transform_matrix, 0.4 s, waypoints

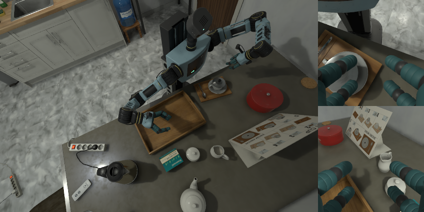R 325 -491 1066, 71 60 -37, 65 -76 1, 45, tips 19 -30 131, 19 31 131, -19 30 131, -19 -30 131. L 301 134 972, -52 -3 -85, -5 100 -1, 33, tips 18 25 131, 19 -25 131, -19 -25 131, -19 25 131. Base. Camera 526 -613 1781, -39 20 -90, 67 73 -13
right matrix: 0.273 0.648 0.711 0.325 0.244 -0.761 0.601 -0.491 0.931 0.009 -0.366 1.066; gripper: 0.045; thumb: 0.019 -0.030 0.131; index: 0.019 0.031 0.131; middle: -0.019 0.030 0.131; ring: -0.019 -0.030 0.131
left matrix: -0.854 -0.048 -0.518 0.301 -0.037 0.999 -0.032 0.134 0.519 -0.008 -0.854 0.972; gripper: 0.033; thumb: 0.018 0.025 0.131; index: 0.019 -0.025 0.131; middle: -0.019 -0.025 0.131; ring: -0.019 0.025 0.131
base: 0.000 0.000 0.000

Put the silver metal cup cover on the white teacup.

right matrix: 0.268 0.649 0.712 0.326 0.233 -0.761 0.605 -0.491 0.935 0.004 -0.355 1.066; thumb: 0.019 -0.031 0.131
left matrix: -0.845 -0.048 -0.532 0.306 -0.042 0.999 -0.025 0.189 0.533 0.001 -0.846 1.003; thumb: 0.018 0.026 0.131; middle: -0.019 -0.026 0.132; ring: -0.019 0.026 0.131
base: -0.001 0.000 0.001
